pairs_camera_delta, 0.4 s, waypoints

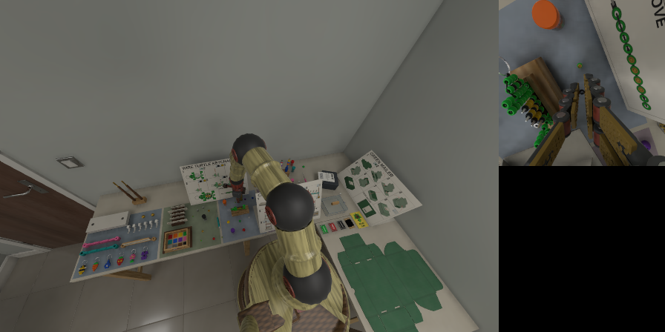R -72 237 1156, 0 61 79, 17 -78 60, 7. Base. Camera 1107, 0 -61 -79

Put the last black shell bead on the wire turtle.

position x=+13 y=-9 z=-77 rotation rx=-0.1 ry=-10.9 rz=-11.4 grip=-2 | base forward=+0 left=+0 turn_left=+0.0
